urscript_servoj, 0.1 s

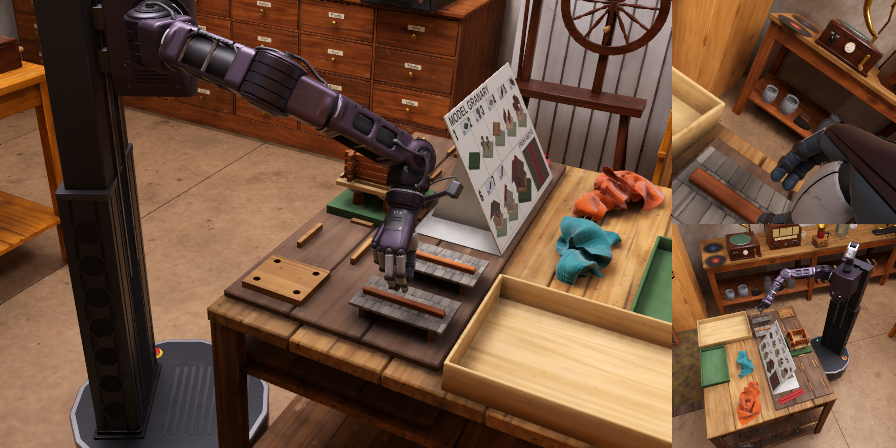R joints 91 48 -128 63 75 -80 146, 509 -476 106, 15 -9 -98, -51 -86 0, 27, tips 12 19 105, 20 59 106, 5 59 105, -8 34 55, -18 33 50. Torso joints 752. Base. Camera 324 -1482 778, 6 87 -49, 100 -5 3
servoj([1.5914, 0.8450, -2.2271, 1.1044, 1.3137, -1.3892, 2.5512])
rq_move(170)
set_thumb([0.012, 0.019, 0.105])
set_index([0.020, 0.059, 0.106])
set_middle([0.005, 0.059, 0.105])
set_ring([-0.008, 0.034, 0.055])
set_little([-0.018, 0.033, 0.050])
set_torso([0.752])
set_base([0.000, 0.000, 0.0000])

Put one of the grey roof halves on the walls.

servoj([1.5680, 0.8153, -2.2531, 1.0672, 1.3435, -1.3658, 2.5562])
set_little([-0.018, 0.033, 0.049])
set_torso([0.751])
